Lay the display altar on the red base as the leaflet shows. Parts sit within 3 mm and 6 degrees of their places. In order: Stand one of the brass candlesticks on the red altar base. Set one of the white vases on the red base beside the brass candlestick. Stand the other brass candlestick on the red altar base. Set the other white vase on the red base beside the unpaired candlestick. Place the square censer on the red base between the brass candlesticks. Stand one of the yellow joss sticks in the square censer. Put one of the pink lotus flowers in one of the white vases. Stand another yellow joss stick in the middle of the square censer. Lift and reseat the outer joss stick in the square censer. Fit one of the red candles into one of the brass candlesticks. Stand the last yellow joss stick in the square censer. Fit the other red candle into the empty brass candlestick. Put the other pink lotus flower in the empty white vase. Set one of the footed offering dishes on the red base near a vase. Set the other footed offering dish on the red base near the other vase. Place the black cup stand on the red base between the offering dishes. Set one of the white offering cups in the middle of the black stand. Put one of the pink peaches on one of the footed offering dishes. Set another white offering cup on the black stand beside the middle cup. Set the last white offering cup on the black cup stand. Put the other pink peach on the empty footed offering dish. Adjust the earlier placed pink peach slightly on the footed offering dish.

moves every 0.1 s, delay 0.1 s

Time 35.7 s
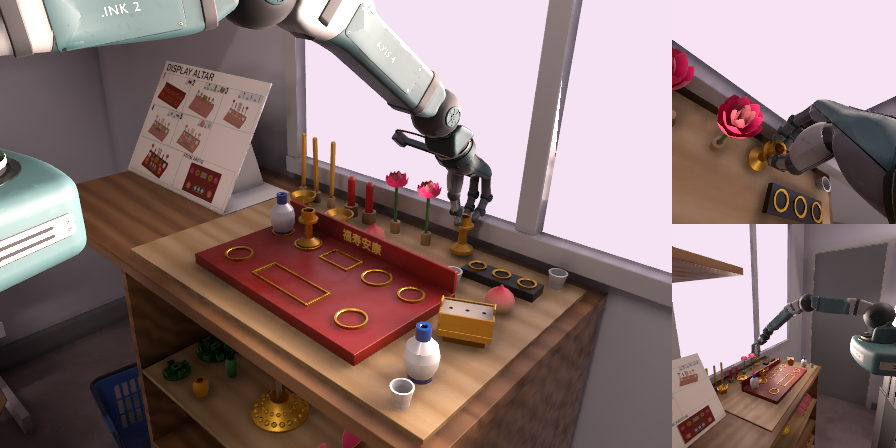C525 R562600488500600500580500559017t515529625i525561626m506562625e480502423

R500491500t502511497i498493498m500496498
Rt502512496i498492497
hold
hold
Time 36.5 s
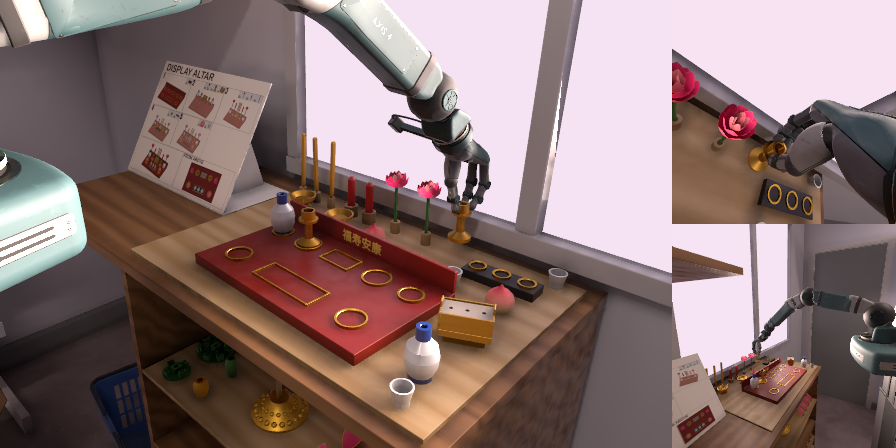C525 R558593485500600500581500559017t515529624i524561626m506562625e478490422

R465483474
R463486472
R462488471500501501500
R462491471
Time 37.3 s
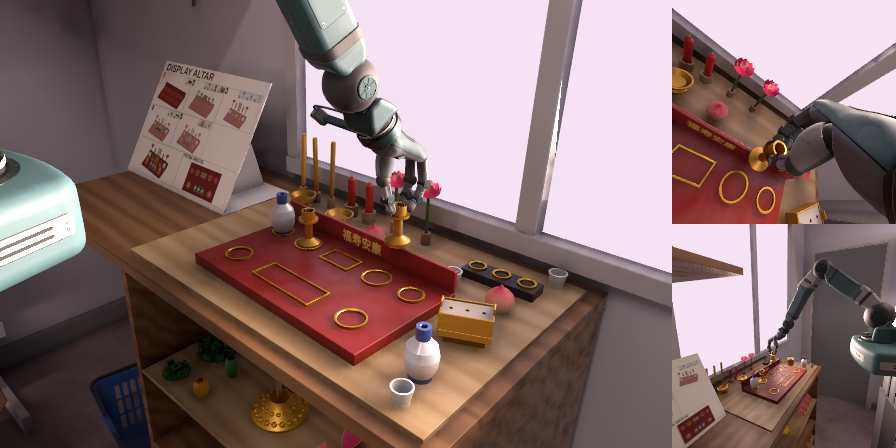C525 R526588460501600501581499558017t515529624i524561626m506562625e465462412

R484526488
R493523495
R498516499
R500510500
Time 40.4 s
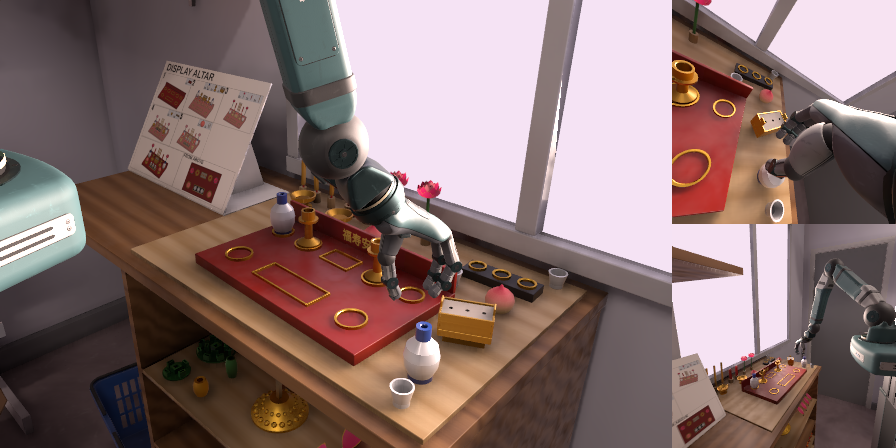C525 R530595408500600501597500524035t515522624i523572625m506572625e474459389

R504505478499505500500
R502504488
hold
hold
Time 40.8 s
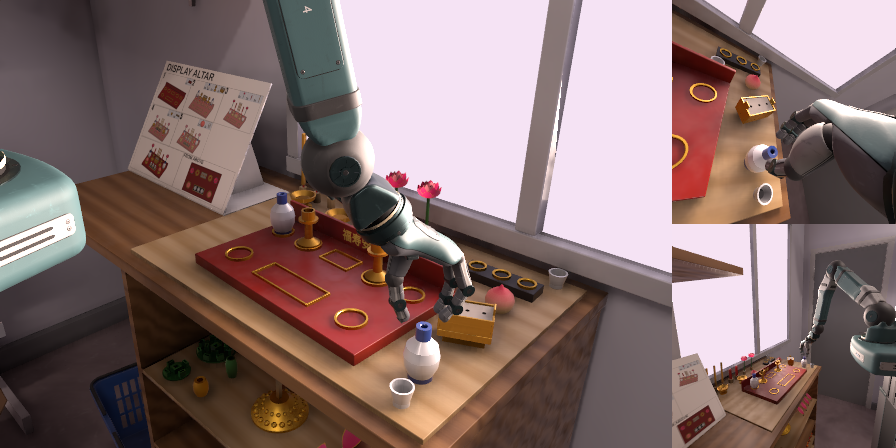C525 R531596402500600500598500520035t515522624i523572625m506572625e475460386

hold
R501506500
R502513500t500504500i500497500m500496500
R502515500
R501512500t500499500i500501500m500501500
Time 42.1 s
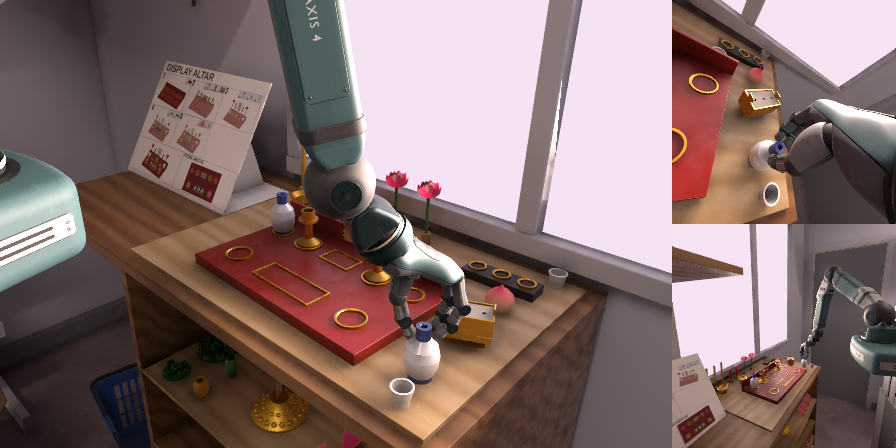C525 R531602402500600500598500520019t516530624i523565625m506564625e479465387

Rt499503500i500496500m500496500
Rt499504500i500496500m500495500
Rt500499500i500496500m500495500
Rt500502500i501500500m500500499
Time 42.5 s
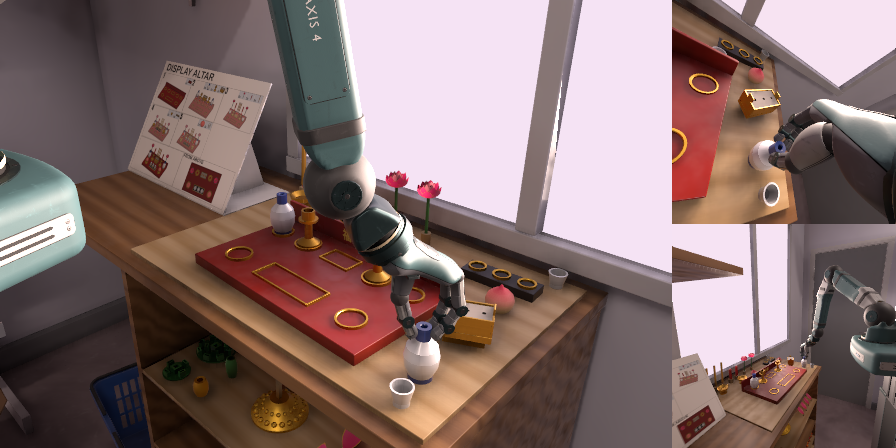C525 R531602402500600500598500520014t515532625i524562625m506559626e479465387

Rt501507498i500499499m500499499
Rt501512497i499498499m500498499
Ri499496499m500496499
R500499500i499494499m499495498
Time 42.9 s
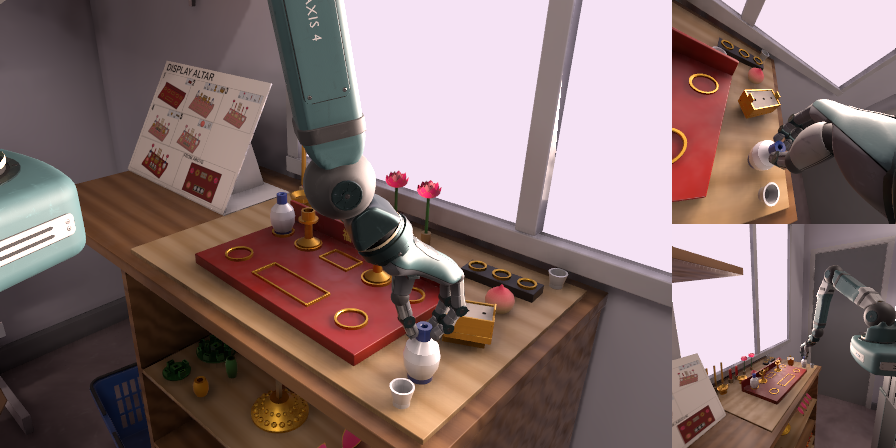C525 R531602402500600500598500520012t515534624i524562625m507560625e479465387

R500493500
R500487500i499494498m500495498
R500485500t501510497
R500487500
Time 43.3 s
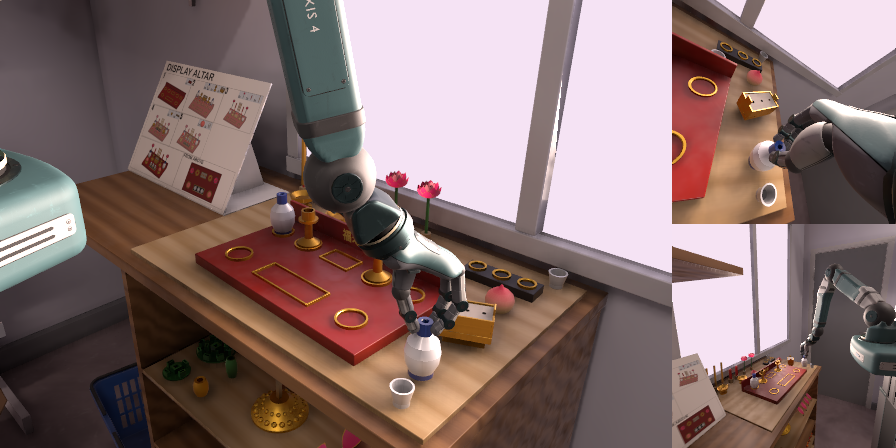C525 R531599402500600500598500520011t515534624i524562625m506559625e476462387

R500492500
hold
hold
hold
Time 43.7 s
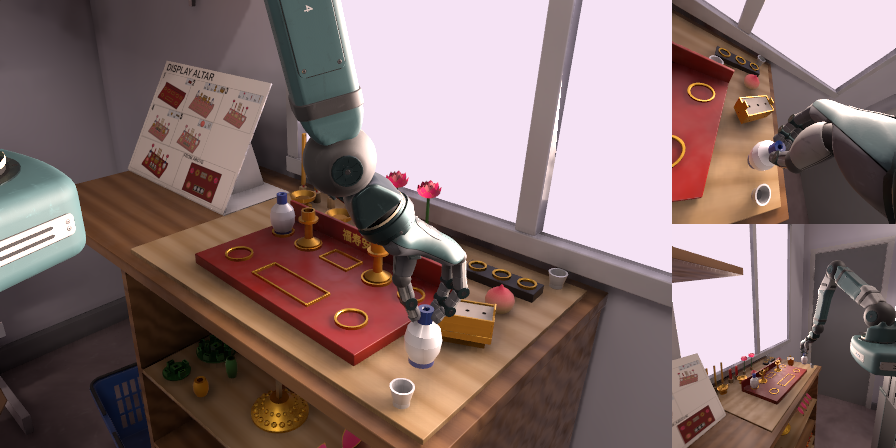C525 R531596402500600500598500520011t516534624i524562625m507559625e475460386

R500496509500498500500
R501491520500496500500
R502491533500493500500
R503493544500491500500
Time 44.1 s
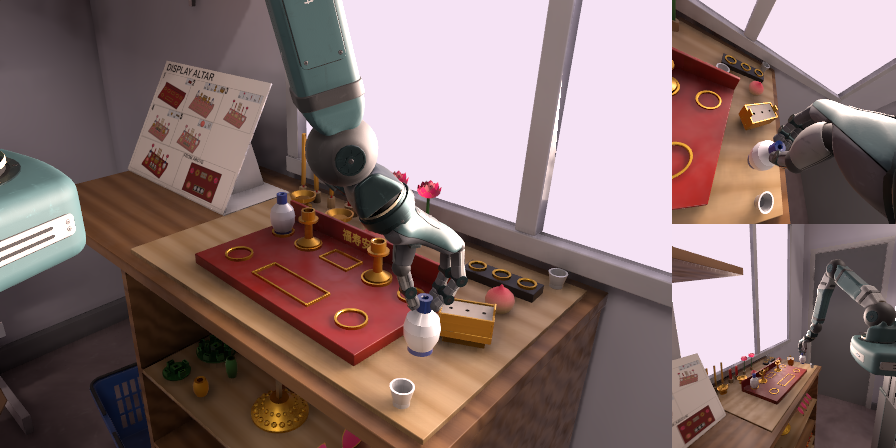C525 R532593410500600500596500526011t516534624i524562625m507559625e473459390

R503495550500490500500
R502497552500490500500
R502499552500490500500
R502502550500491500500
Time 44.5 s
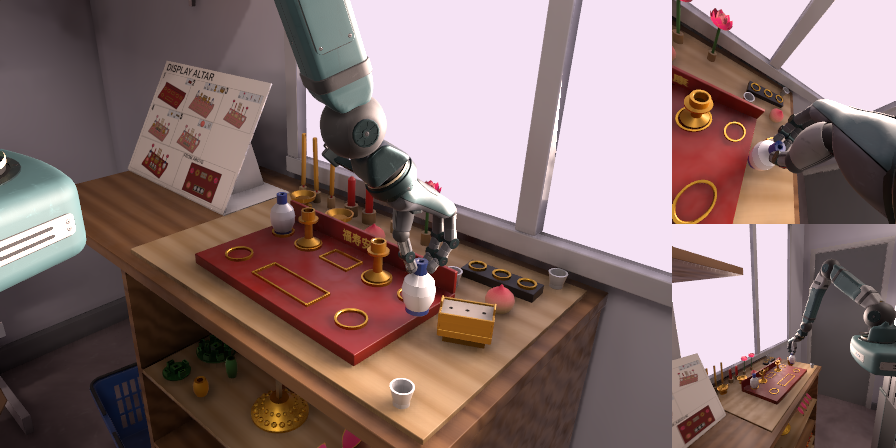C525 R533592431500600500591500541011t516534624i524562625m507559625e472461400

R501506539501493500500
R500510525501496500500
R499510512
R499508504
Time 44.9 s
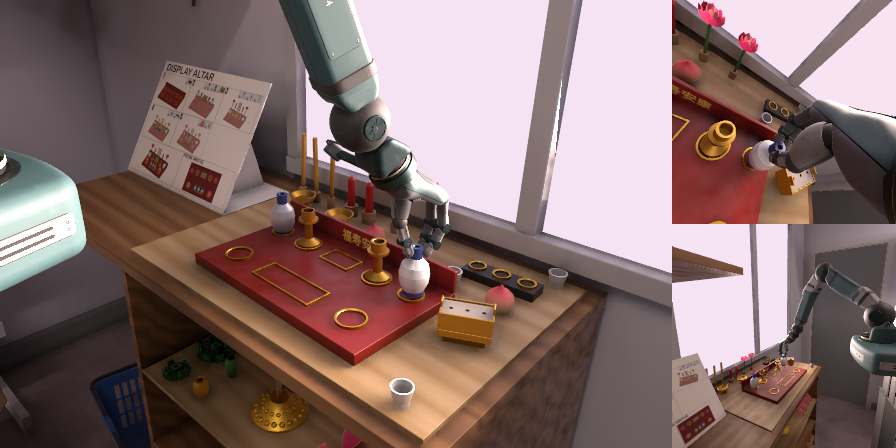C525 R534596443499600500588501547012t516534624i524562625m507559625e473466406

R499505501
R500503500
R500501500
hold
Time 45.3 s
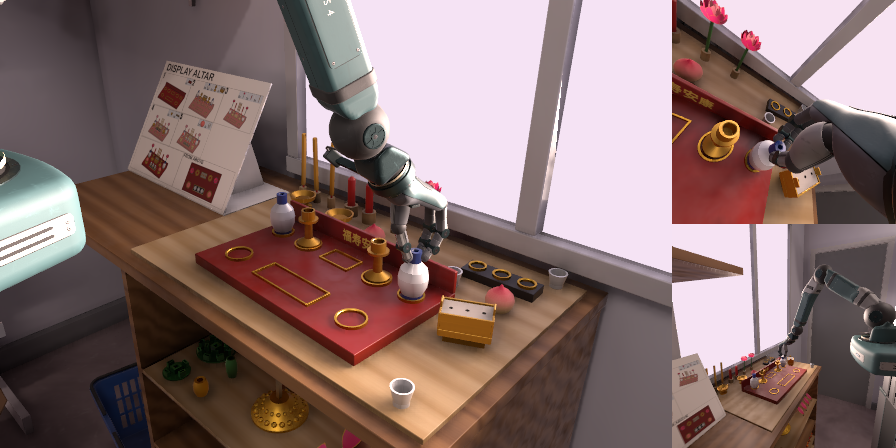C525 R534597443500600500588500547011t516534624i524562625m507559625e474467406

hold
Rt500507498i499496499m500496499
R500501500t500502500i500499500m500499500
Rt500499500i500501500m500501500
Rt500497500i500503500m500504500
Rt500496500i500505500m500506500
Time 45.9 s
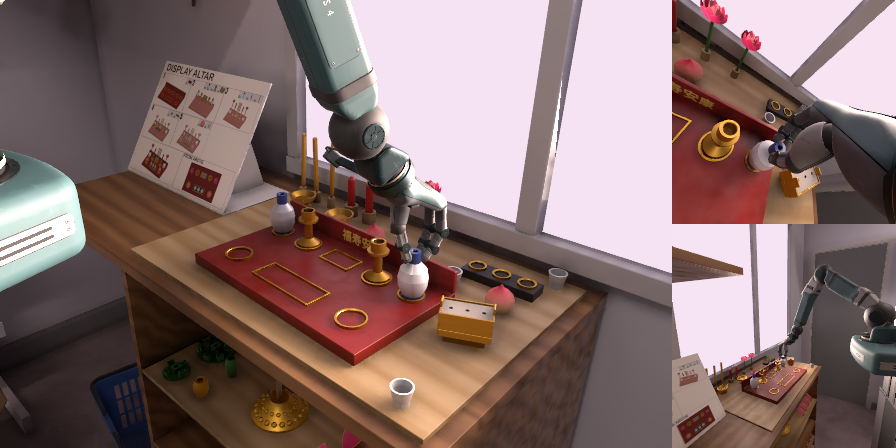C525 R534597443500600500588500547014t515532625i524562625m507560625e474467407

Rt500492500i500508500m500509500
Rt500494500i500504500
hold
hold
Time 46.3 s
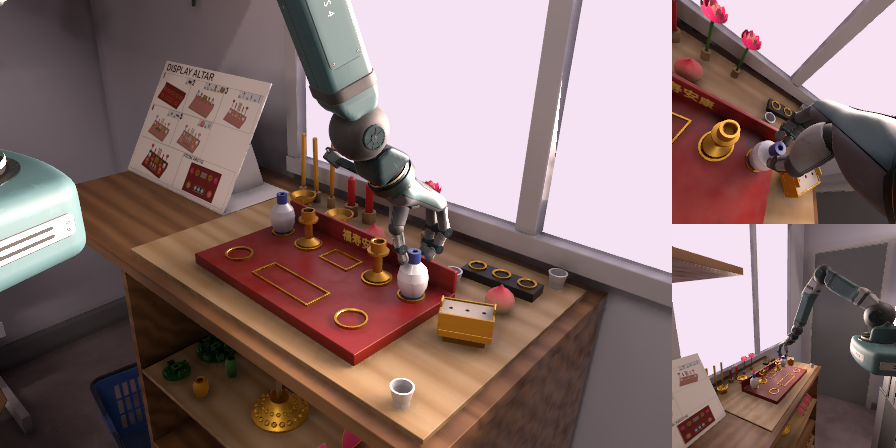C525 R534597443500600500588500547029t515525625i524569625m507569625e474467407

hold
R500498500
R500491499
R501485499
R501489499499499500500
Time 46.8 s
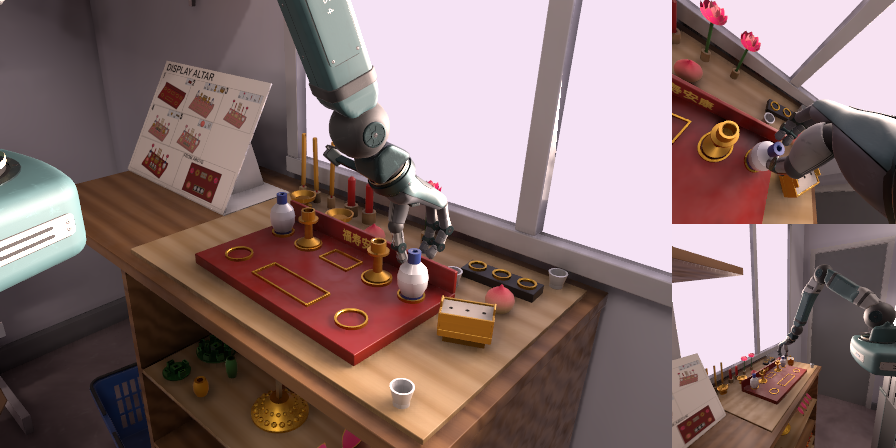C525 R534595443500600500588500547030t515524625i524569625m507569625e472465406

hold
R500500500500500500500
hold
Ri500501500
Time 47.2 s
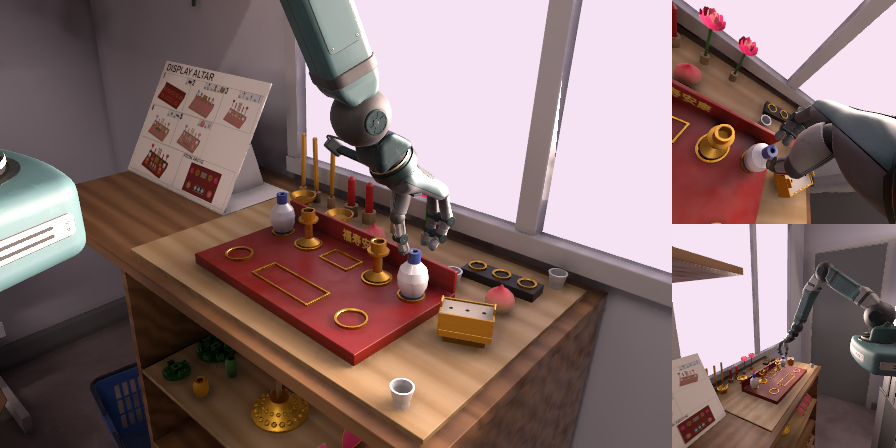C525 R534593443500600500588500548030t515524625i524569625m507569625e472464405

Rt500496501i500506502m499496498
Rt500485502i498518503m498483486
Rt500473501i495525501m499477470
Rt501471498i495527497m500481460
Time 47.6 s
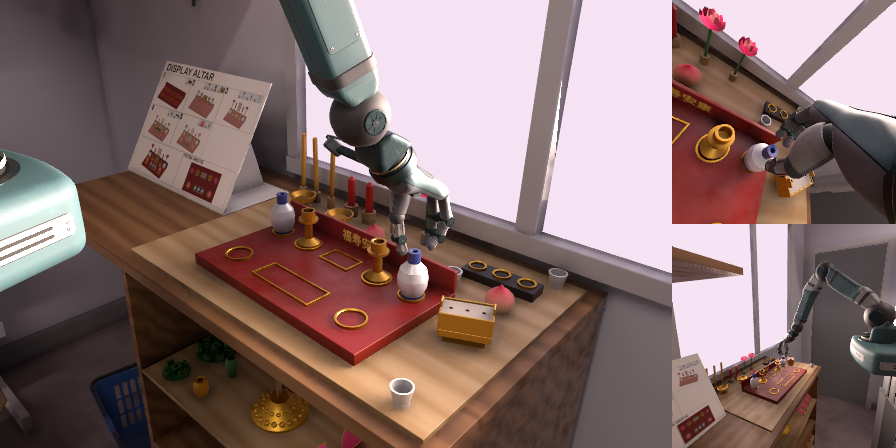C525 R534593443500600500588500548040t515514626i523582628m505557616e472464405

Rt500479496i494519495m501492467
Rt500489497m501497484
Rm501499494
Ri499503499m500500496
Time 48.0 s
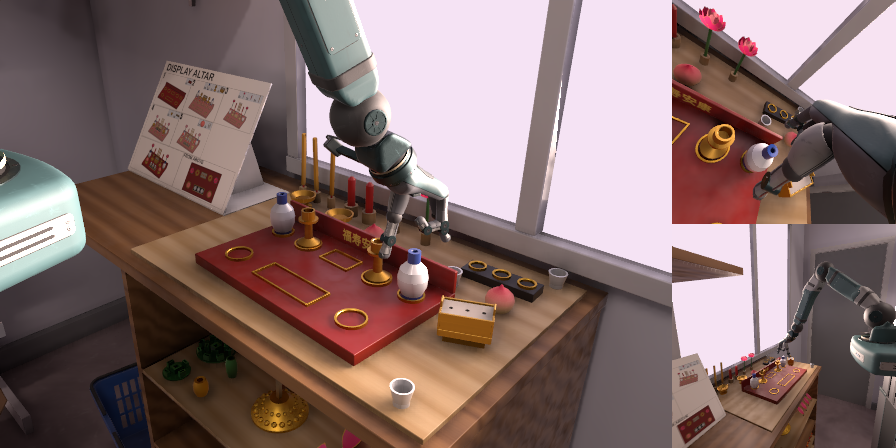C525 R534593443500600500588500548069t515489623i516602625m506543578e472464405

Rm500501497
R502499497499499499500t500515501i499489500
R507497491497498498500t500516501i500488501
R512499486495495497500t500511501i500490501
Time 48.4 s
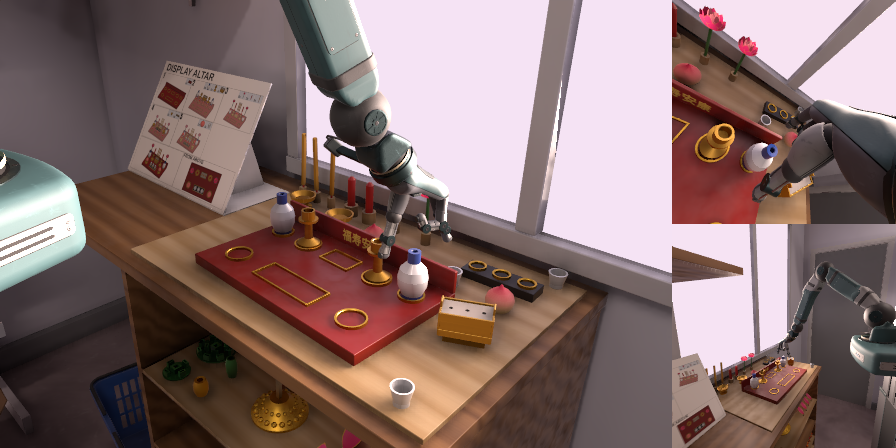C525 R535593442501600499587500549058t515496625i515596626m506544574e472464404

R515504483492491495500t500504500i500495500m500500499
R516508481490489495500t500502500i500497500m500500499
R516509481489488495500t500504500
R515510481489487494500t500501500m500500501
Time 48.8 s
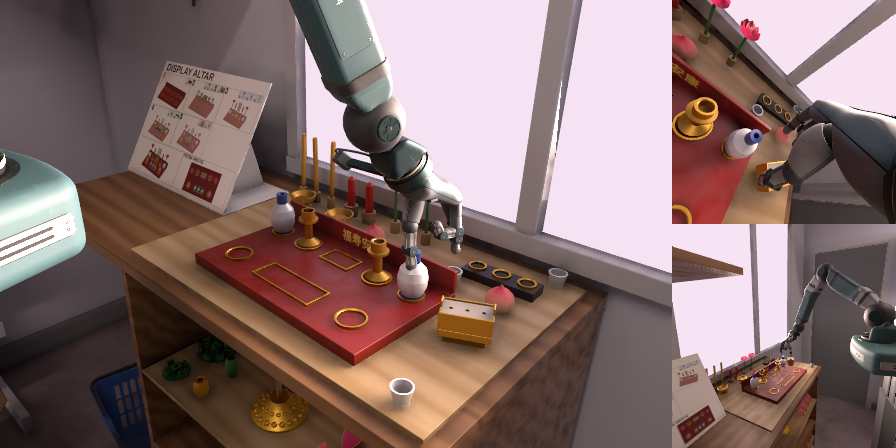C525 R542595434508599486580501560047t515504625i515589626m506544574e476467402

R516511480489488494500
R515511481490490496500
R512512484493494497500
R509509489496497498500
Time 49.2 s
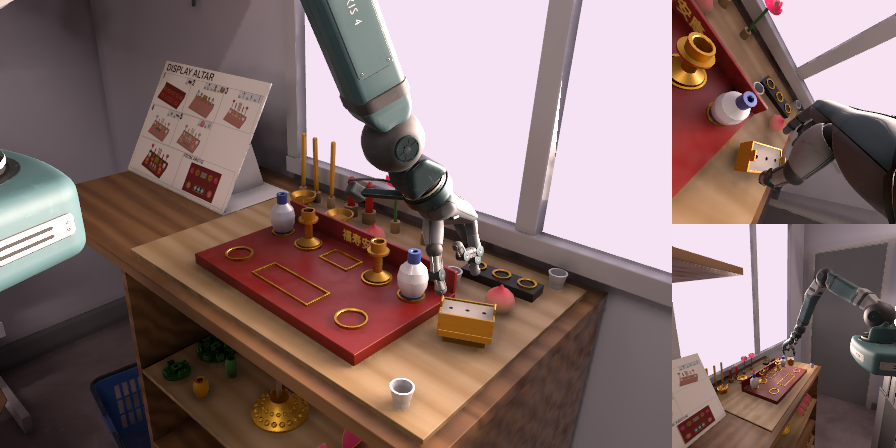C525 R548599426519595474569506572046t515505625i515589626m506544575e480471400

R504505495
hold
hold
R500508499
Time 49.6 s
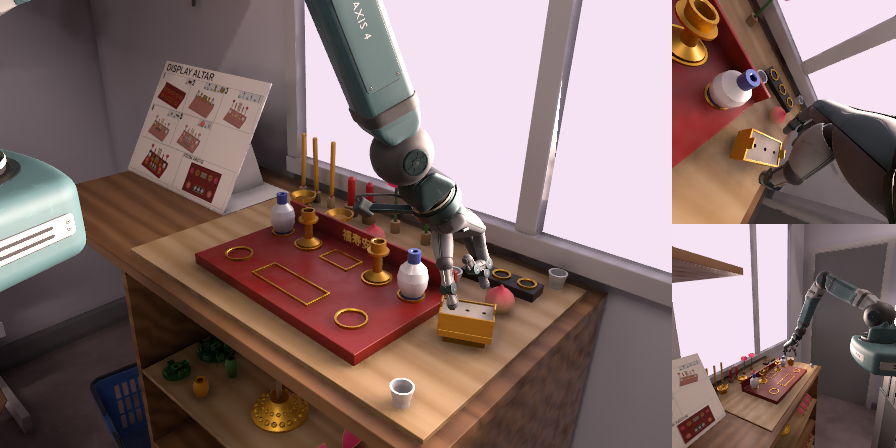C525 R550601424520594472568507573046t515505625i515589626m506544575e481473399

R501517499t500504500i500496500
R501520499
R500517500t500499500i499500500
R499509500t500504500i500496500m500500498
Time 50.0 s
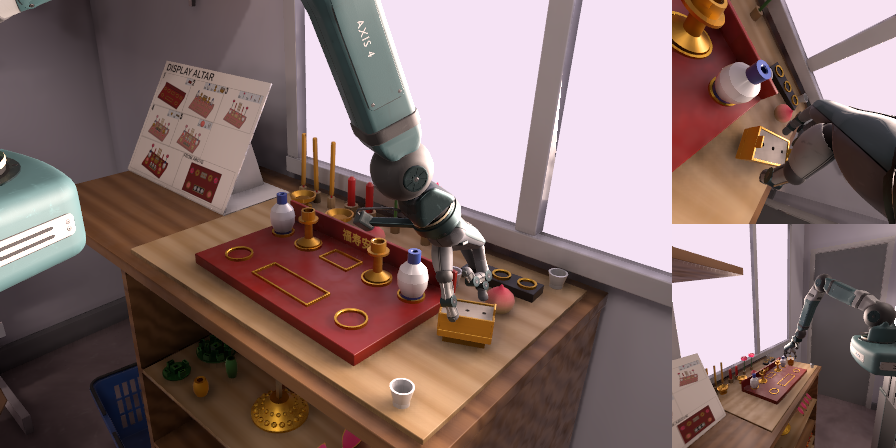C525 R550608423520594472568507573042t515508625i515586626m506544575e484478400

R499503500t500502500i500498500m500500499
R500500500i501497500
Rt500503500i500496500m500500501
Ri500495500
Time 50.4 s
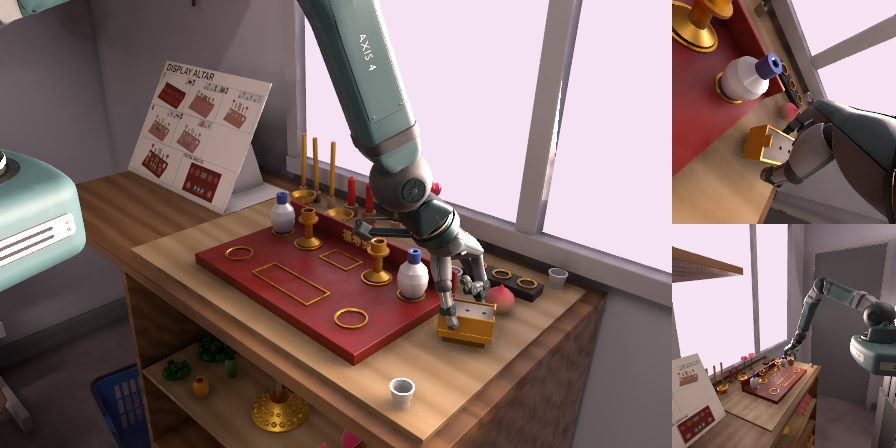C525 R550610423520594472568507573038t515510625i515582626m506544574e484479400

Rt500503500i500495500
Rt500503500i500501500
Rt500503500
Rt500504500
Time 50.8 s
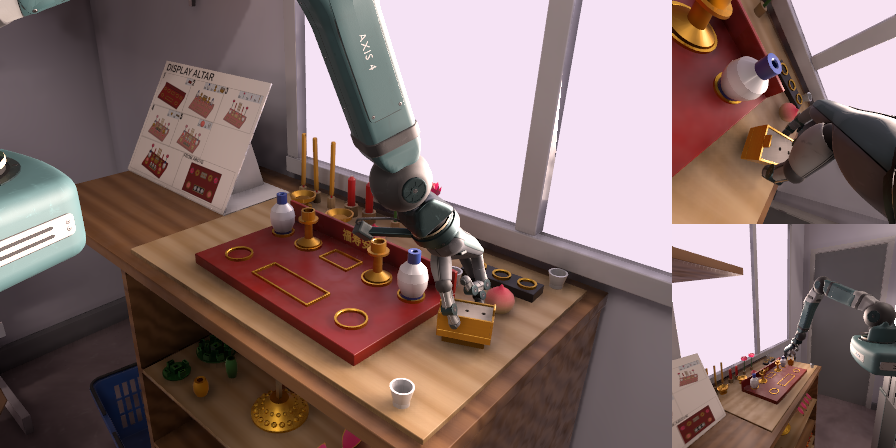C525 R550610423520594472568507573033t515515625i515582626m506544574e484479400

Rt500504500
Rt500504500
Rt500502500i500497500
Rt500505499i500493499m500500497
Rt500505499
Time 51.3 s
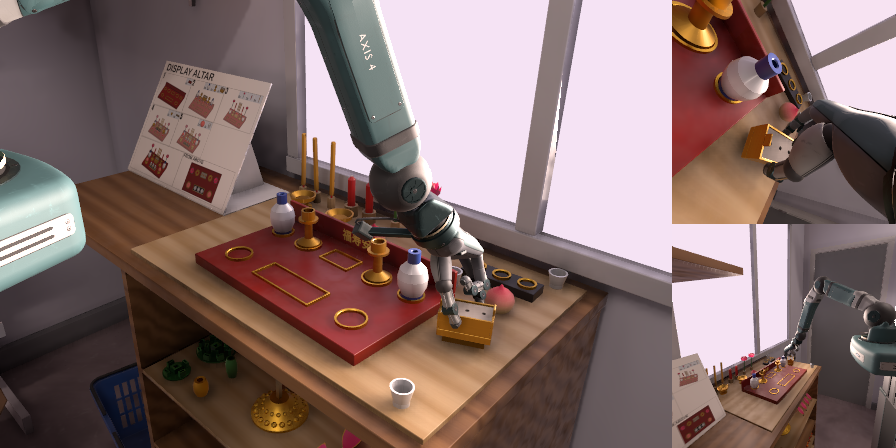C525 R550610423520594472568507573030t515516625i515580625m506544574e484479400

Rt500507499i500493500m500500497
R500500500501501500500t500508499m500500497
R501500500503505502500m500500497
R502499499505509505500i501494499m500500497
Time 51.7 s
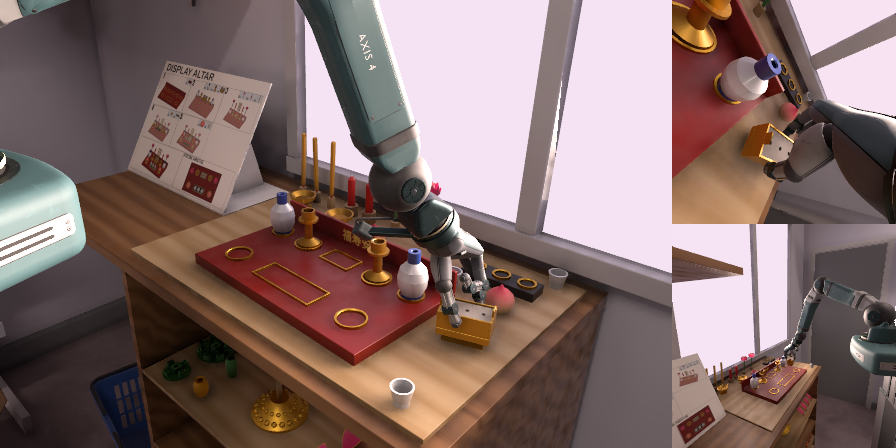C525 R550610423518595473570506571028t515518624i515578626m506544569e484479400

R502499499506512506500m500500497
R502499499507513506500
R502499499508514506500m500500497
R502500498508515505500
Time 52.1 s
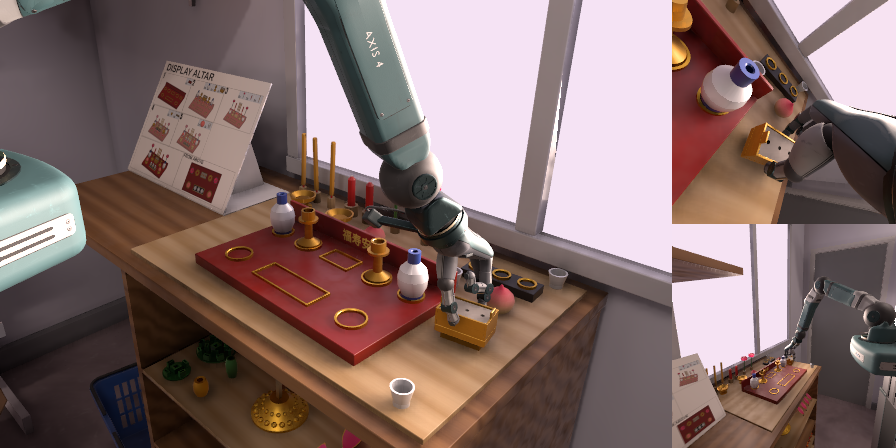C525 R550610423505598481582507556028t515518624i515578625m506544566e485479399

R501500498508515505500
R501500498508515504500
R501500498508515504500
R501500497508515504500
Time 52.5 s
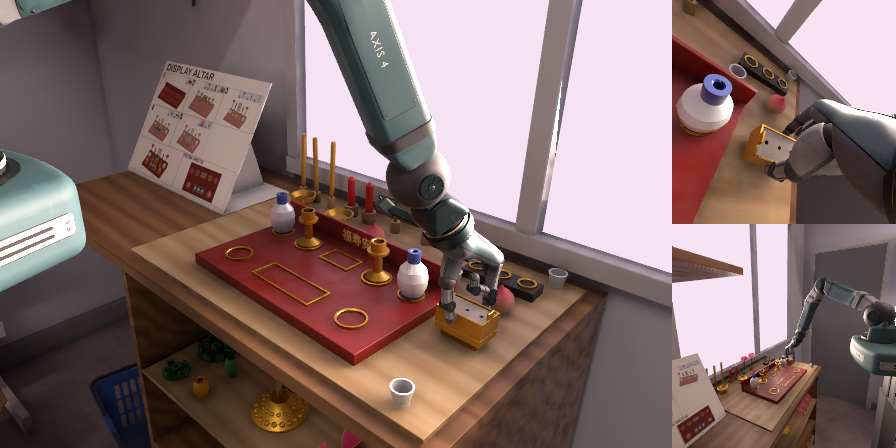C525 R551610423495600494593507537028t514518624i515578625m506544565e485479398

R501500497508515503500
R500500497509515502500
R500500498509515502500
R500500498509514501500t502507500m500501500
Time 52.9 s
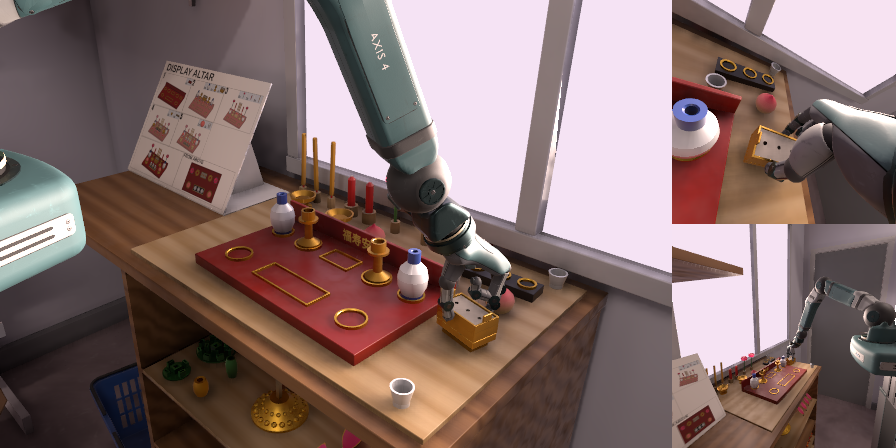C525 R551610423492599509598507516028t514518624i515578625m506544565e486479397

R500500498508512501500
R500500498506510501500
R500500498504506500500
hold
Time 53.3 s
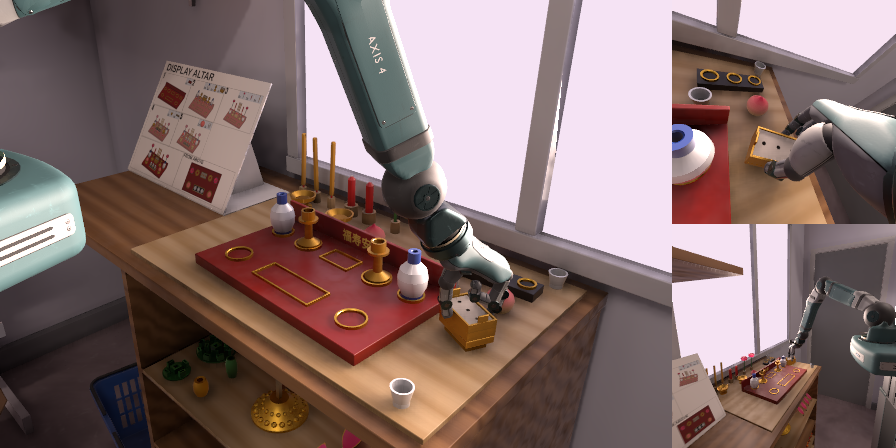C525 R551610423493598520600507502028t515518625i515578625m506545565e486479396

R500500499500500500500
hold
Rt501508498i500493499
Rt501514497i501488498
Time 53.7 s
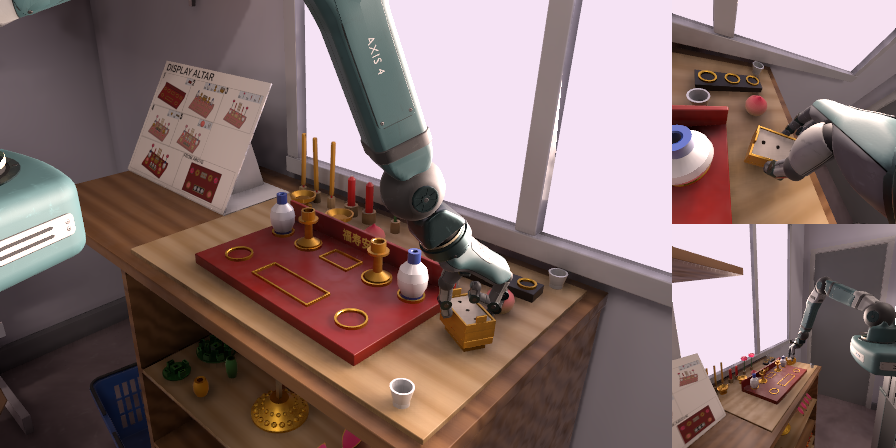C525 R551610423493598520600507502028t516519625i515578625m506545565e486479396

Rt501517496i501484498m500500499
Rt501518496i502483497
R500499500
R500493500m500500499
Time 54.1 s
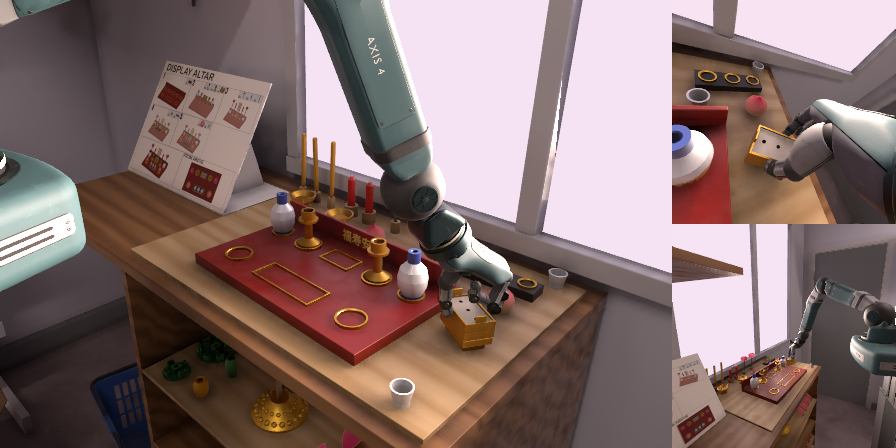C525 R551610422493598519600507502026t516520624i515577625m506545564e486479396

R501487501
R500484500
R499486500
R500491500
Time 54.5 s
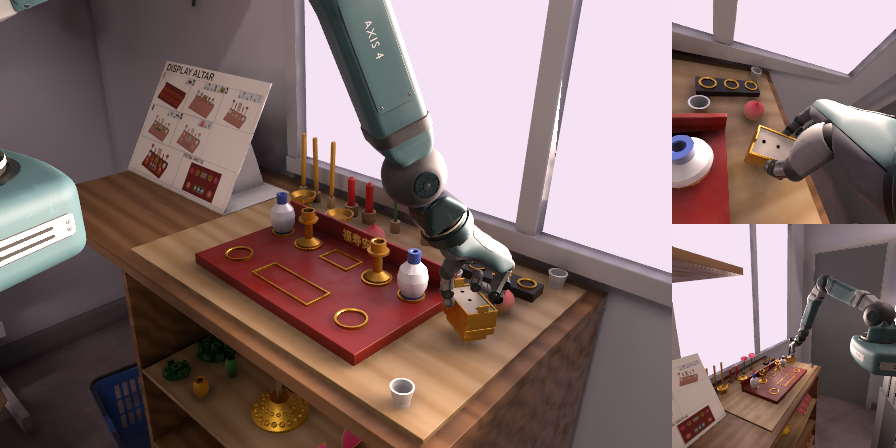C525 R551604423493598519600507502026t516520624i515577625m506545563e484475395

hold
hold
R499487501
R498474502500499500500
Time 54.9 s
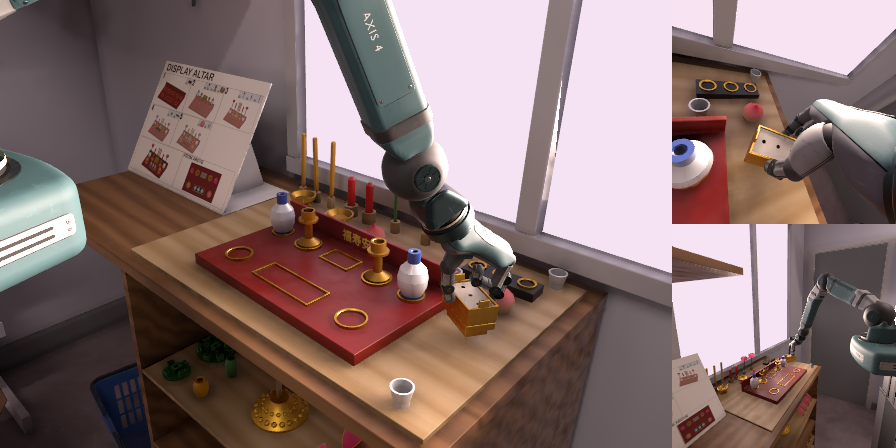C525 R551602423493598520600507502026t516520624i515577625m506545563e483473395

R493463507500498500500
R487457514500496500500
R479458523500494500500
R472466531500492500500
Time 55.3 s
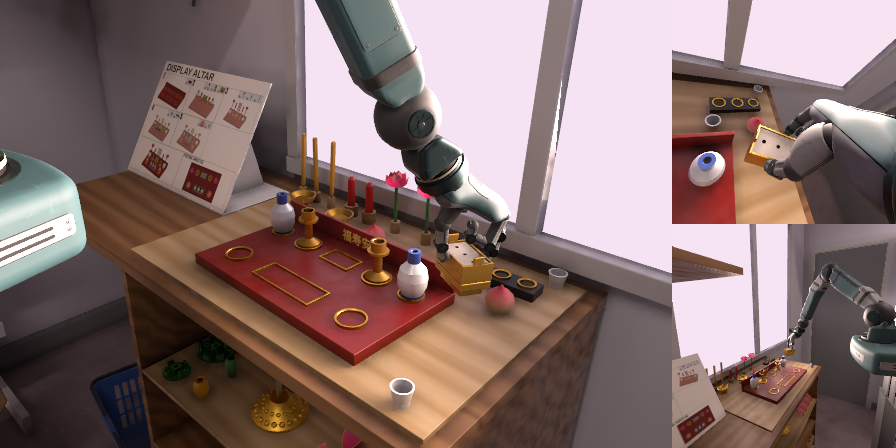C525 R545585428493598519600506507026t516520624i515577625m506545563e473460395

R467478537500490500500
R465487540499489501500
R464495542499488501500
R463500543500488500500t500517496
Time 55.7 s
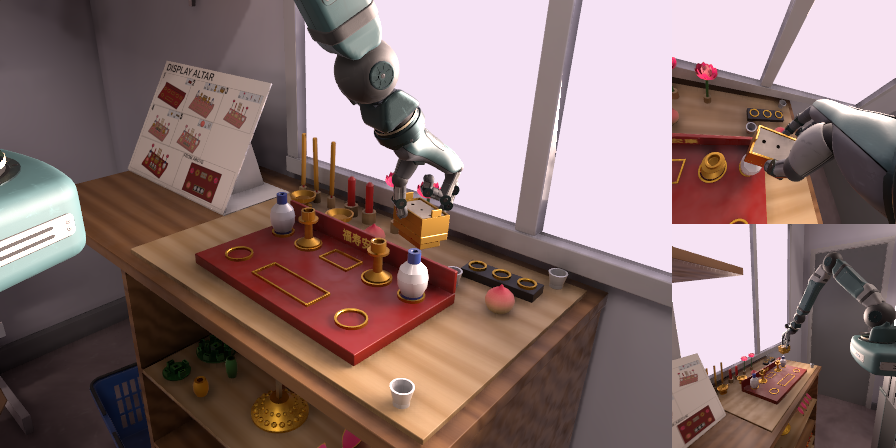C525 R530578445489598516597507524026t516520624i515577625m506545563e463454401

R463505543500488500500
R463510542500488500500
R464518540500489500500
R467525536500490500500
